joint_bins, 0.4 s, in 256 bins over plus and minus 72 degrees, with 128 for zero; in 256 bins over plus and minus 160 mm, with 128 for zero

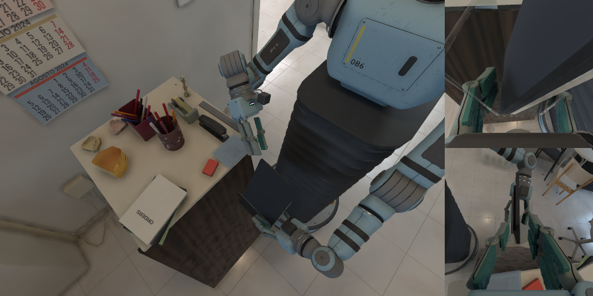R joints 16 26 133 71 -99 131, 362 -122 1133, 30 68 -67, 94 -8 34, 30. L joints 37 -3 35 54 -82 -106, 440 -1 907, -7 -82 -56, -100 8 1, 70. Torso joints 488. Camera 624 60 1661, -31 -41 -86, -71 70 -8

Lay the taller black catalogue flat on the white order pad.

126 119 124 120 125 120 64 129 128 126 128 128 127 128 128
